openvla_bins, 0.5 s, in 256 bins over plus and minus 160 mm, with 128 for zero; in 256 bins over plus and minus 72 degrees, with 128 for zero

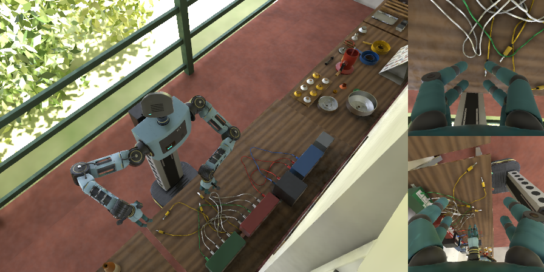R -315 406 1483, 26 37 89, -59 -67 45, 89, tips 19 -52 131, 19 52 131, -19 52 131, -19 -52 131. L 30 316 1752, 9 55 83, -66 65 -37, 26, tips 19 21 131, 19 -21 131, -19 -21 131, -19 21 131. Base. Camera 2594, -5 -53 -85

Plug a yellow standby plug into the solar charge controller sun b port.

128 128 128 128 128 128 203 128 128 128 128 128 128 128 128 128 128 128 128 128 128 128 128 128 128 58 128 128 128 128 128 128 128 128 128 128 128 128 123 101 128
